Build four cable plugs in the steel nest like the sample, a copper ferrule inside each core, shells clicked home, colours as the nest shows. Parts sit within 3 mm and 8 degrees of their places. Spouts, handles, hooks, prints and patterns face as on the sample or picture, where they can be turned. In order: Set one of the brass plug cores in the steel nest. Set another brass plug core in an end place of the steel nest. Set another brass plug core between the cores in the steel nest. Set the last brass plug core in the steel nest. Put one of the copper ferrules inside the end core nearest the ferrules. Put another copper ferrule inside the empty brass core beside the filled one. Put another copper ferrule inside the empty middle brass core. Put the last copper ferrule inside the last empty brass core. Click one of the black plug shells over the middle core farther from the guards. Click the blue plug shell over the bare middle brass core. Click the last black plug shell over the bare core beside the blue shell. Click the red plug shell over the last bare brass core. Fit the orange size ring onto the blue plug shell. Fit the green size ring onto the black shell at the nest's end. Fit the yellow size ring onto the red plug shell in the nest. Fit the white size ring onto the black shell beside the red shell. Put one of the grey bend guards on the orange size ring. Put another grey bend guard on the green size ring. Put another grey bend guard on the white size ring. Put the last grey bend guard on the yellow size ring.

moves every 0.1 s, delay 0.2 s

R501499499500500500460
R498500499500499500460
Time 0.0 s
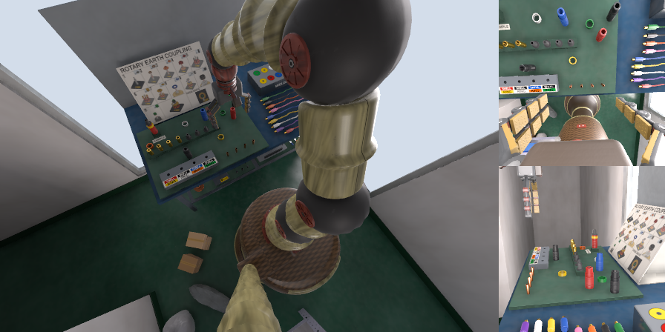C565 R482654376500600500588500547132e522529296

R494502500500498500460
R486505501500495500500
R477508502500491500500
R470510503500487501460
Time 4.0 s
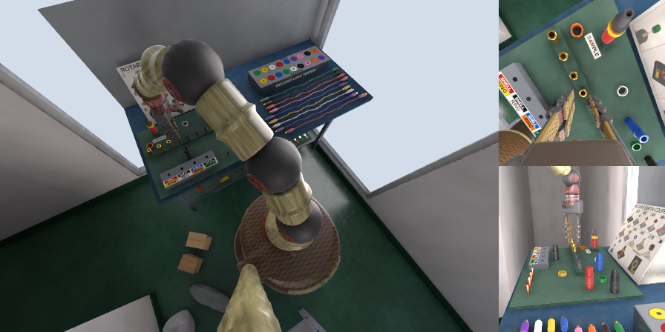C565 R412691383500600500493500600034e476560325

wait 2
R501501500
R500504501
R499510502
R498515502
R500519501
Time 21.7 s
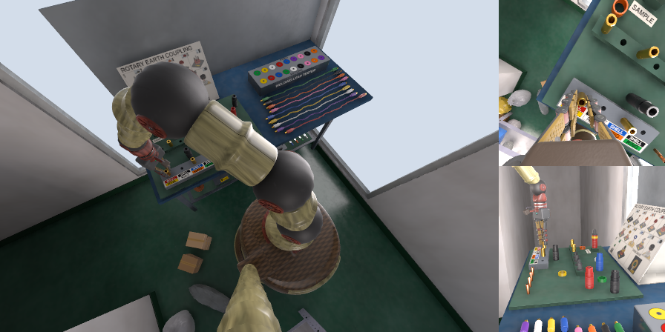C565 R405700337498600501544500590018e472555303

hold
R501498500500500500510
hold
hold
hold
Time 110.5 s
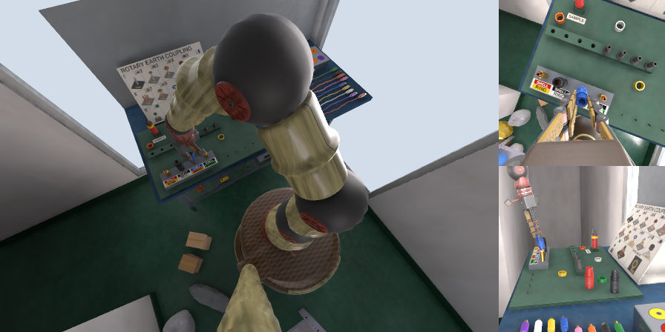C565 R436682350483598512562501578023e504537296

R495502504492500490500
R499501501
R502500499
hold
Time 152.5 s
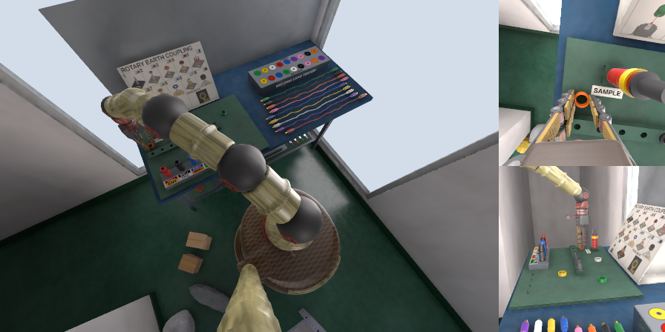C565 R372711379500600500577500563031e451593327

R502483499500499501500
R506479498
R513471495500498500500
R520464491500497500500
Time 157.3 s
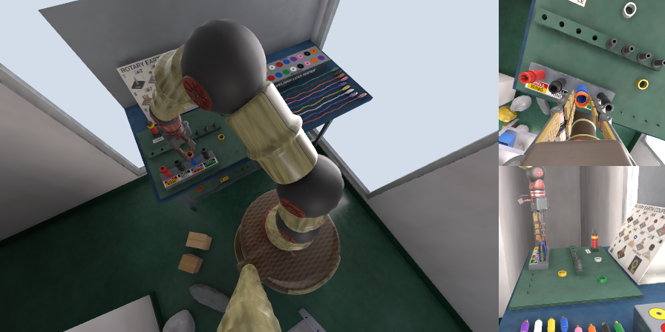C565 R433686353499600501562500578031e493543305

R502501500
hold
hold
hold
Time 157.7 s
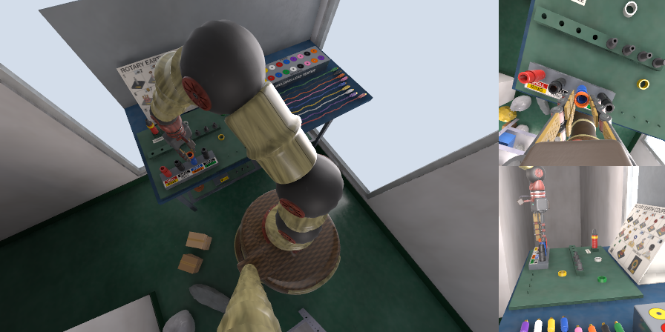C565 R433686353499600501562500578031e493543305

R501503499
R501507499
R501509500
R502509500
R502509499
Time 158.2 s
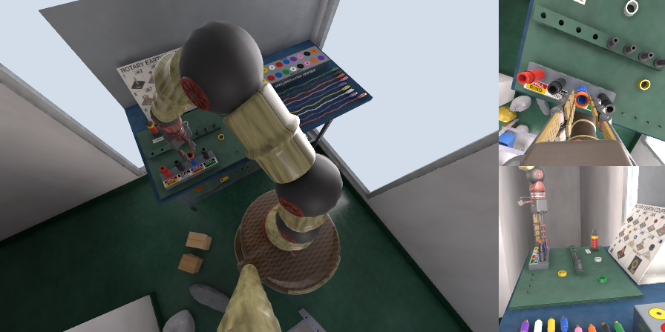C565 R433688353499600501562500578031e492544306

R503508498
R503507498
R503509498
R503511498499500499500
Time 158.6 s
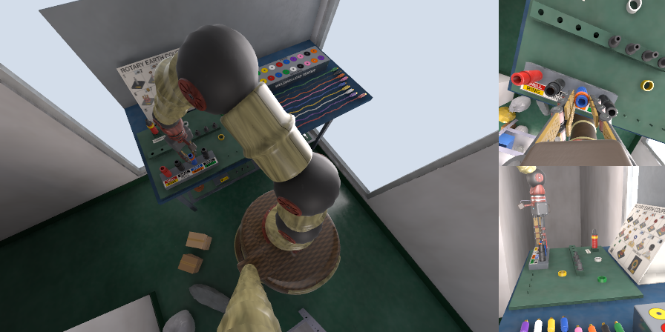C565 R433691353499600501562500578031e490545307

R504512498
R504513498
R504512498
R503508498
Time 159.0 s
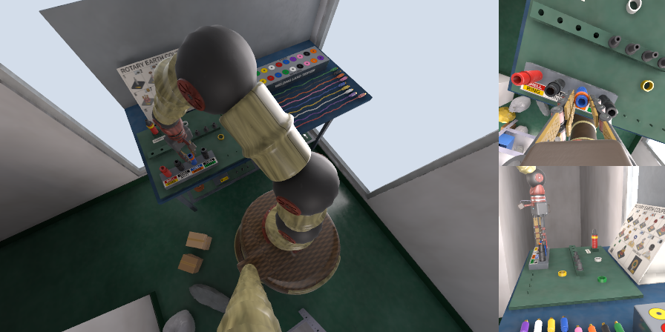C565 R432691353499600501562500578031e489546308

R503504499
R502501499
R502498499
hold
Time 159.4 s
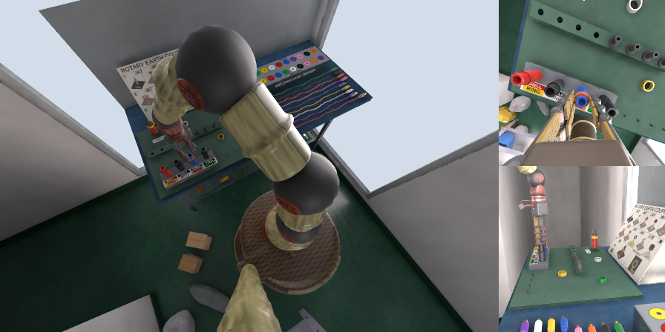C565 R432691353499600500562500578031e489546308

hold
R502498499500500500511
R502498499500500500500
hold
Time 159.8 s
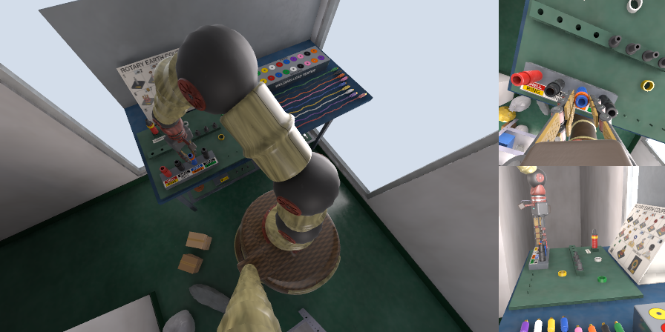C565 R433691353500600500562500578031e490545307

hold
hold
hold
hold
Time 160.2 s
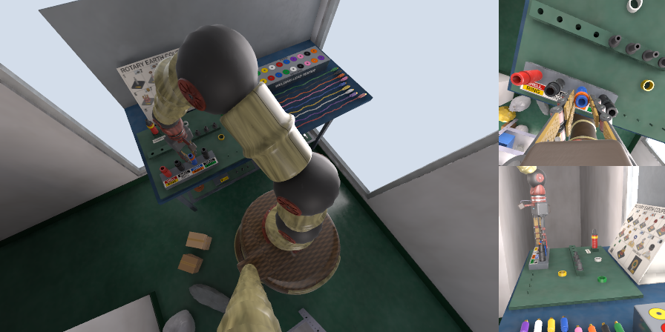C565 R433691352500600500562500578037e490545307

hold
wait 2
R502494500500500500505
R502490500
R501486499
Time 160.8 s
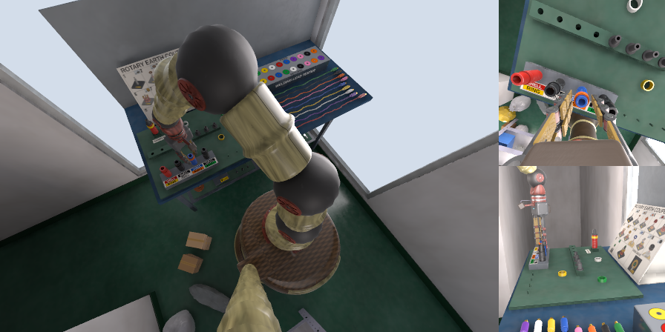C565 R433691352500600500562500578042e490545307

R502484501
R505481510500502500500
R509481522500504500500
R514487536500506501500
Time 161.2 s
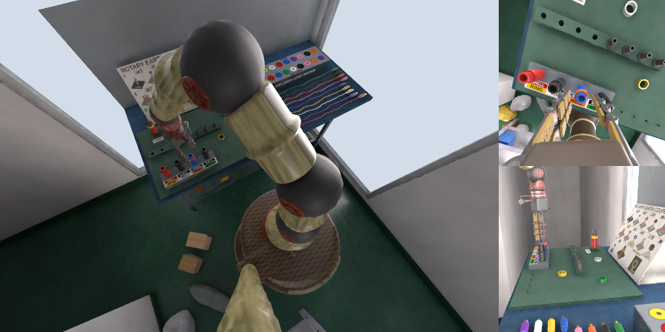C565 R433685353500600500562500578047e492543306

R519495546500508500500
R521501552500510500500
R521504552500511499500
R521506551501512499500
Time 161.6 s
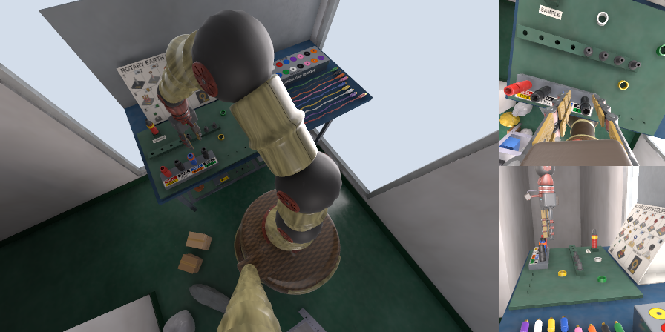C565 R440682372499600499571501570047e496544314

R520507551501512500500
R521509551501512500500
R521510551501512500500
R521511551501511500500
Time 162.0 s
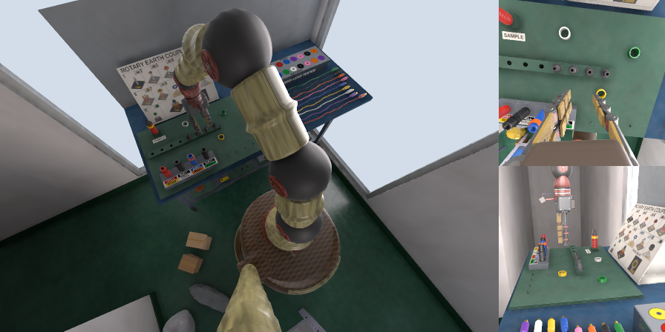C565 R448685393499600499582501557047e496551326

R520510551501510500500
R519512550501509499500
R519513549501507499500
R518514544502504500500
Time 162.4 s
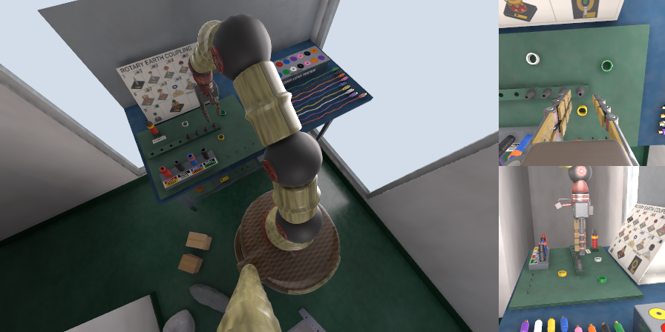C565 R455690412499600499589501545047e497557336

R516513538
R511514526
R507513517501500500500
R503512507
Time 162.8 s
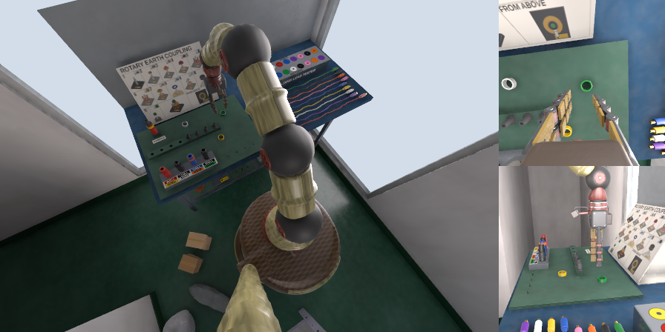C565 R462696429500600499591500540047e499568348

R501509502
R501506499
R501503499
hold
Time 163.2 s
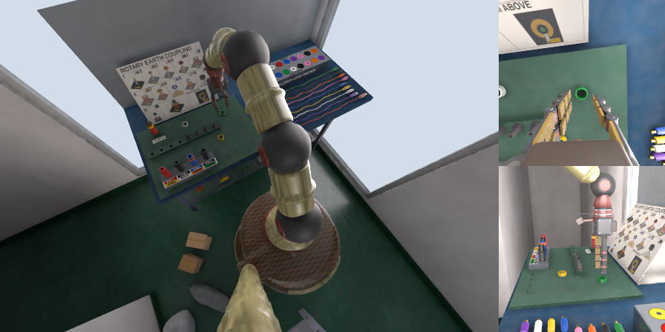C565 R463702433500600500591500540047e499573352

hold
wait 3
R500498498
hold
hold
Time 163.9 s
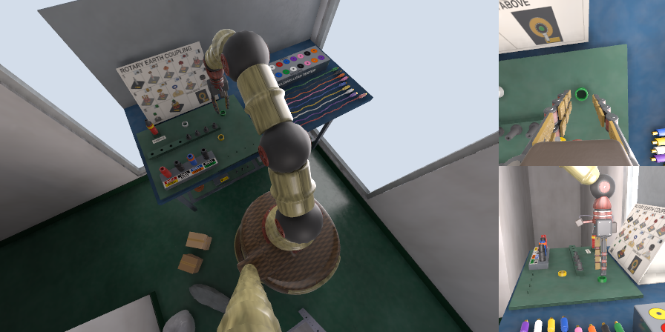C565 R463702433500600500591500540047e499573352

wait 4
R501502499
R501505500
R501510500
R501512500
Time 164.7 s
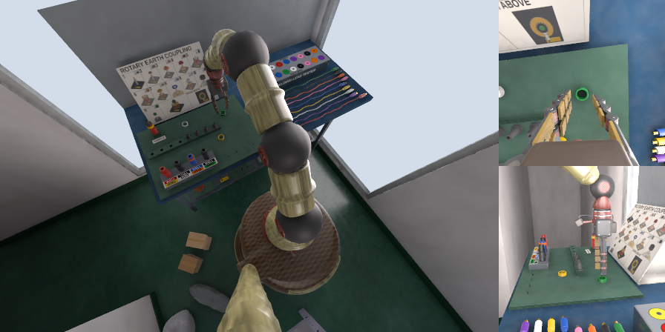C565 R463703432500600500591500540047e498574353

R501513499
R501511499
R501508499
R501504499
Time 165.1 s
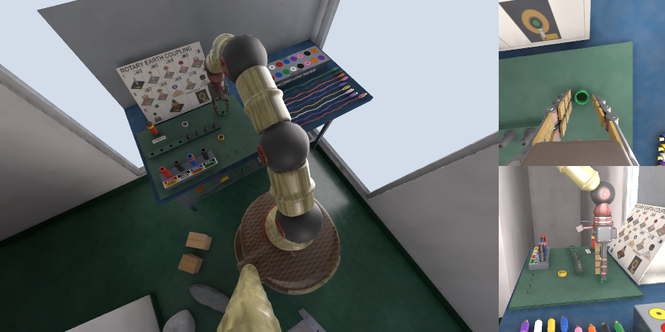C565 R463708433500600500591500540047e498576354

R501501499
hold
hold
hold
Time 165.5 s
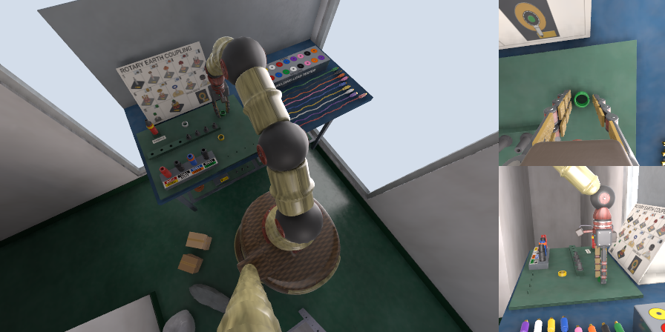C565 R463711433500600500591500540047e498578355

R500498500500500500477
hold
R501498499
hold
hold
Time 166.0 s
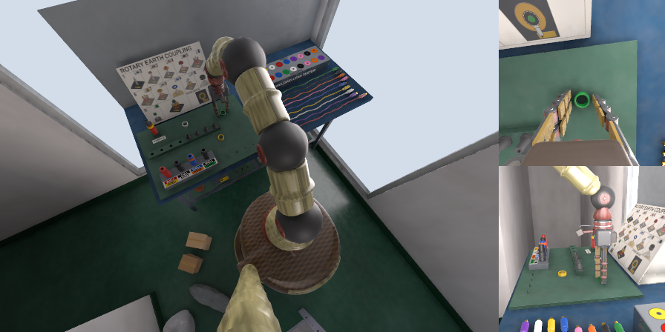C565 R463711433500600500591500540046e497578355

hold
hold
hold
hold
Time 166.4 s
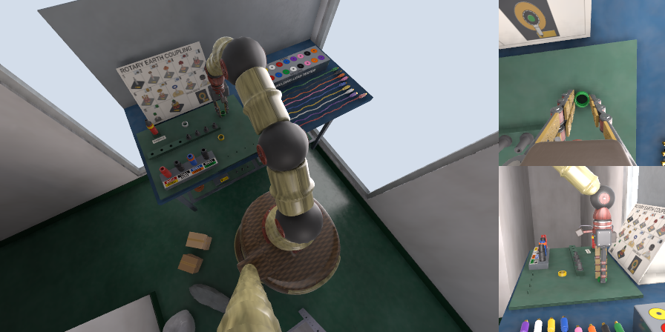C565 R463711433500600500591500540032e497578355

R501499499500500500490
hold
hold
hold
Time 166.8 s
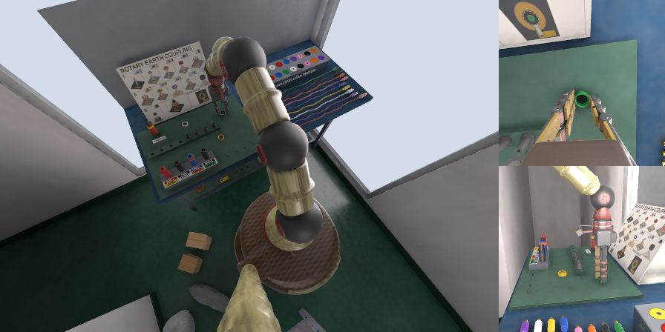C565 R463711433500600500591500540031e497578355

hold
hold
R501495499
R501490499
R500483498
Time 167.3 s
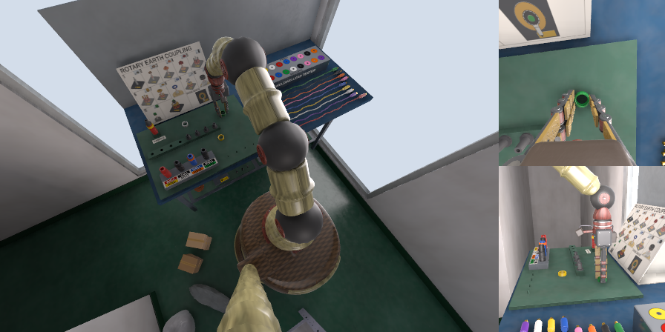C565 R463711433500600500591500540031e497578355

R499478493500498500500
R497471482500496500500
R495468471500495500500
R493467461500494500500
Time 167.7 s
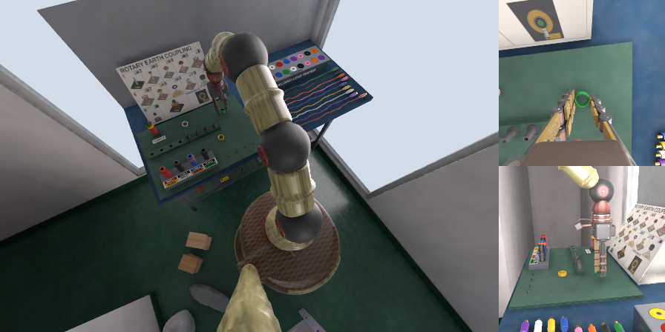C565 R463704431500600500591500542031e498574352

R491470454499492500500
R490473452499491500500
R490477450499490500500
R490479449499490500500
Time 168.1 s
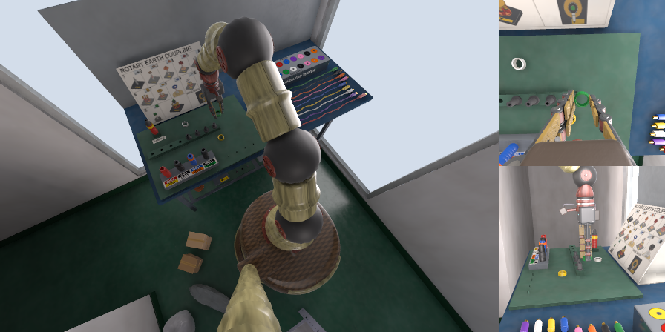C565 R459692415500600501586500551031e499561340

R490480448499491500500
R490482448499491500500
R490483447499491500500
R490484447498492500500
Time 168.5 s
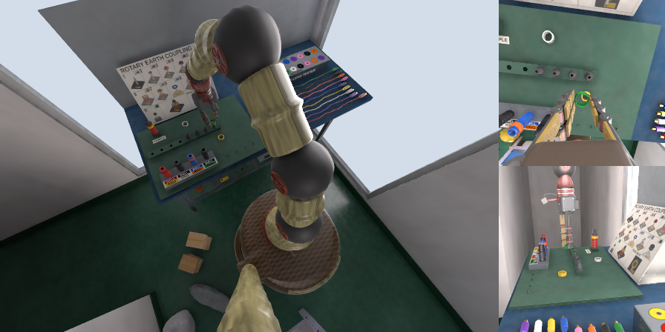C565 R454683391500600501577499563031e500547322

R490485448498494500500
R491488453499497500500
R492492458
R494498468
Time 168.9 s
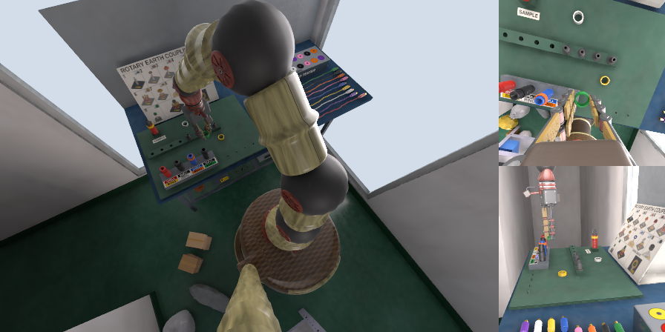C565 R450677372500600501572500570031e502541312

R496504478
R499508489
R500508497
R501506500
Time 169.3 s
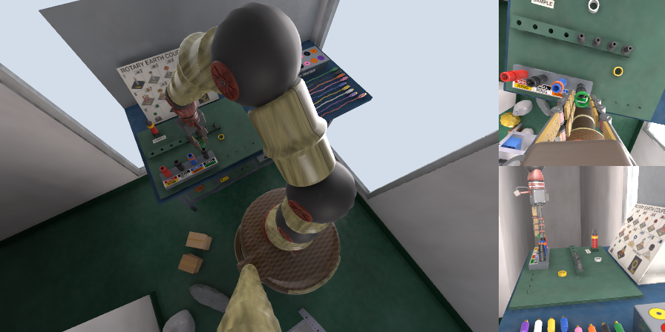C565 R447678361500600500572500570031e503539305

R501504500
hold
hold
hold
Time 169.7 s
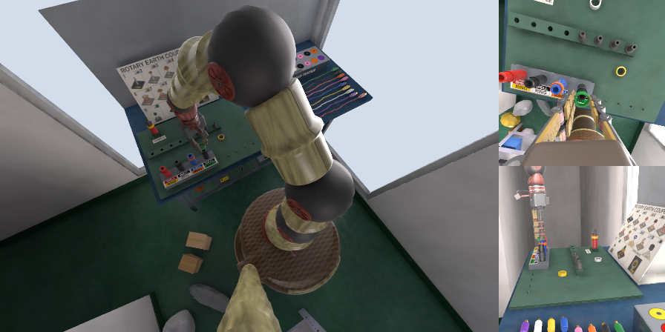C565 R447681360500600500572500570031e501540305

hold
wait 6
R503504499
R503508499500499501500
R502509499
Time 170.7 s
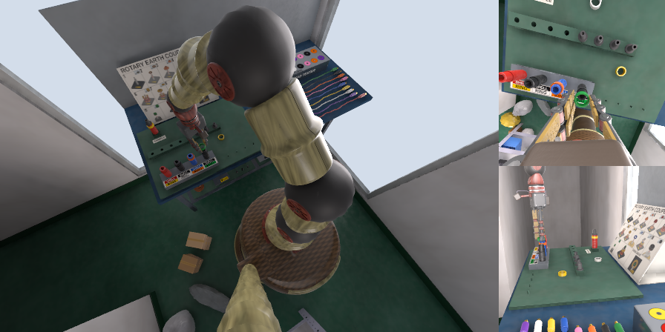C565 R447681360500600500572500570031e501540305

R501506500
R502503499
R502501499
hold
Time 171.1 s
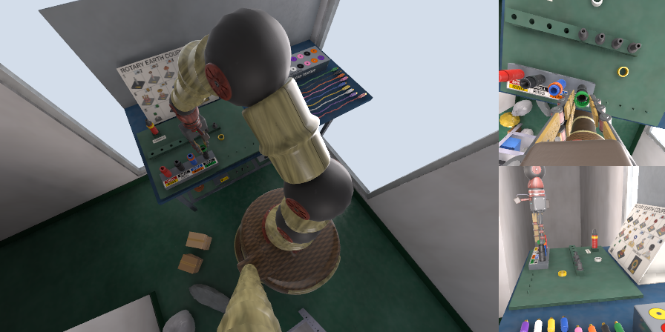C565 R447685360499600500571501570031e500541307

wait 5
R501499500
hold
R501500500
hold
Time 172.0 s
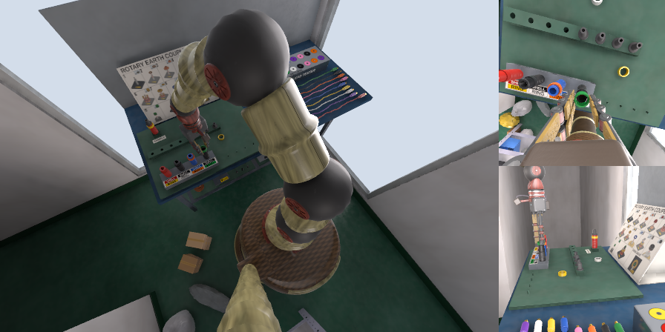C565 R447686360499600500571500570031e500541307

R502500499
R502501499
hold
hold
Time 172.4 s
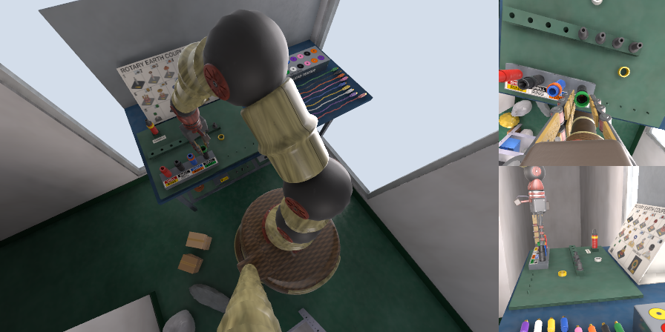C565 R447686360499600500571500570031e500542307

R501499500
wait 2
R501503500
R501506500
R502509499
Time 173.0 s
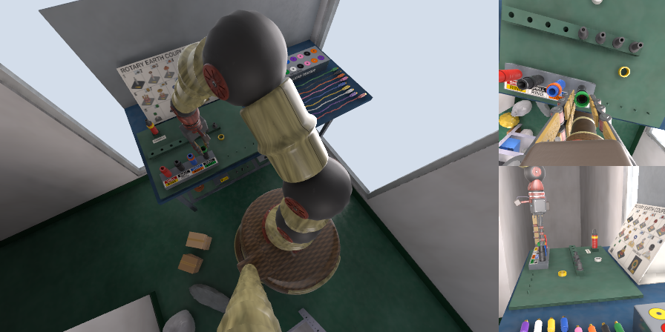C565 R447687360499600500571500570031e499542308

R502509499
R502509499
R502508499
R502507499
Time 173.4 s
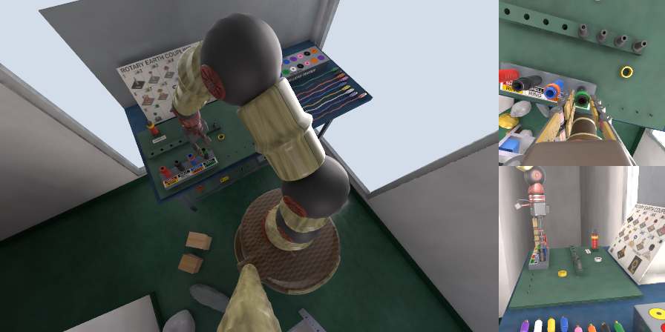C565 R447690360499600500571500570031e498543309

R503509498
R503511498
R503513498
hold
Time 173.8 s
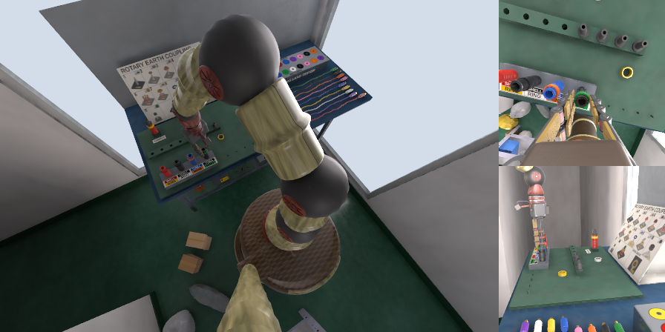C565 R447691361499600501571500571031e497544310

hold
R503508498
R502504499
R502500499
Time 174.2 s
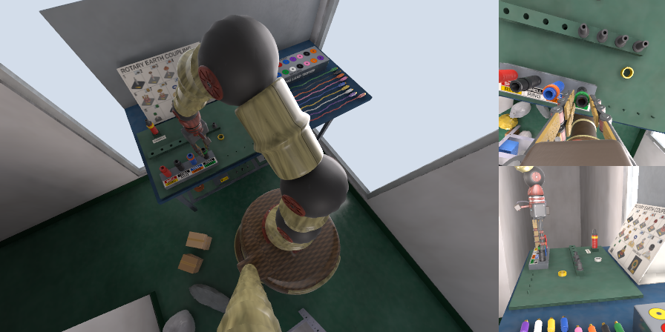C565 R446691361499600501571500571031e496544311

R502498499
R502497499
hold
hold
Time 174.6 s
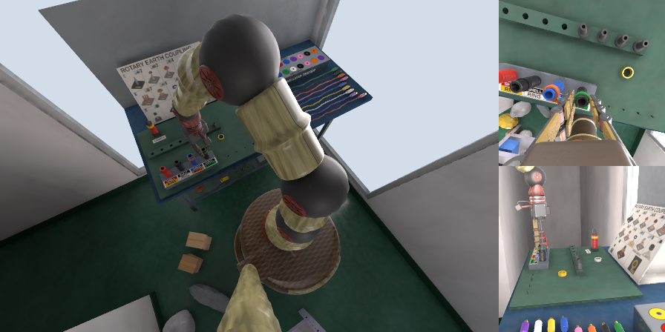C565 R447691360499600500571501570031e498544310

hold
R501498500500500500511
R501498500
hold
hold
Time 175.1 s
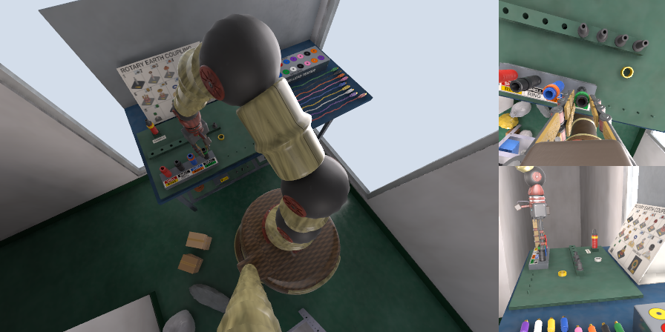C565 R447691360499600500571500570031e498544309

hold
hold
hold
hold
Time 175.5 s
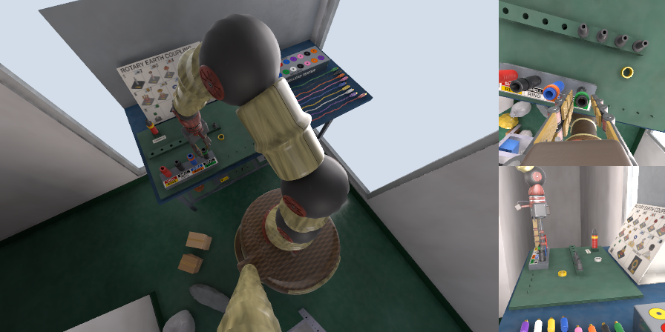C565 R447691360499600500571500570042e498544309

R502495499500500500505
R502491499
R501486499
R502483501
R505482508500502500500
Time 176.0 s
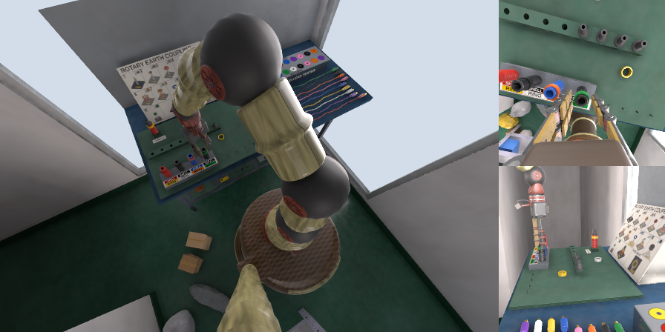C565 R447689360499600500571500570042e499543309

R510483517500504500500
R515488529500506500500
R519493538500508500500
R522500543500509499500
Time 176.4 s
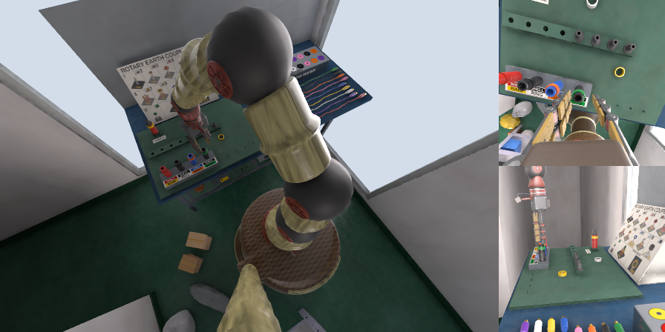C565 R449683364499600500573500569047e501541308

R523506543500510499500
R521515539500509500500
R518523534501508500500
R513528524501506499500
